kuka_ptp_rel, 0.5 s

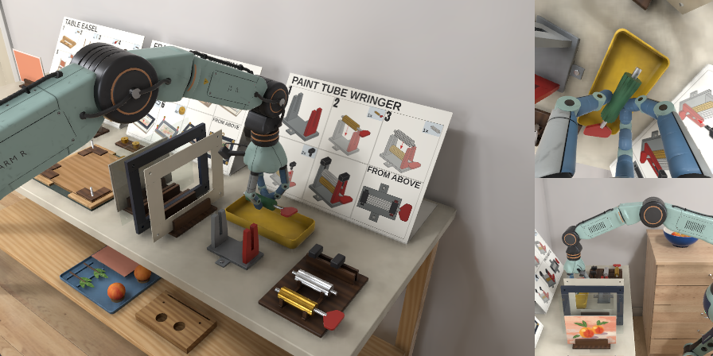R joints -7 60 48 -1 63 -6, 666 90 66, 3 1 -100, 97 24 3, 12, tips 0 -27 146, 5 6 141, -5 6 140. Torso joints 281. Base. Camera 63 -639 697, 55 66 -52, 77 -64 0

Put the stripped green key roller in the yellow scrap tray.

PTP_REL {A1 -0.06, A2 1.45, A3 -1.42, A4 -0.01, A5 -0.01, A6 0.06}
GRIP(24.5)
